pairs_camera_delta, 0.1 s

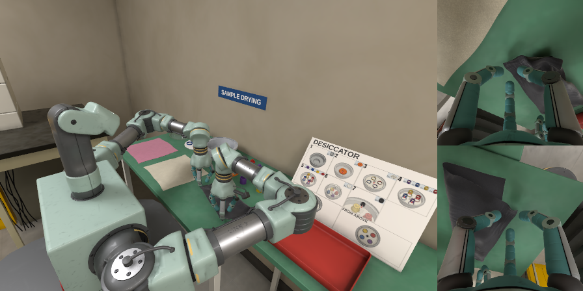R 17 249 812, -1 90 44, -90 18 -39, 36, tips 0 -27 147, 22 14 147, -21 12 147. L -77 162 976, 0 89 45, 92 -17 35, 27, tips 0 23 147, 18 -11 147, -17 -11 147. Base. Camera 616, 3 -90 -44

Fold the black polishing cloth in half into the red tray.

R: position x=-3 y=-2 z=+1 rotation rx=-0.7 ry=+4.4 rz=+3.1 grip=+27 thumb thumb_x=+0 thumb_y=-13 thumb_z=-1 index index_x=+12 index_y=+7 index_z=+0 middle middle_x=-12 middle_y=+7 middle_z=+0 | L: position x=+2 y=-2 z=+2 rotation rx=+0.8 ry=-6.7 rz=-3.6 grip=+27 thumb thumb_x=+0 thumb_y=+12 thumb_z=-1 index index_x=+13 index_y=-7 index_z=+0 middle middle_x=-13 middle_y=-7 middle_z=+0 | base forward=+0 left=+0 turn_left=+0.0
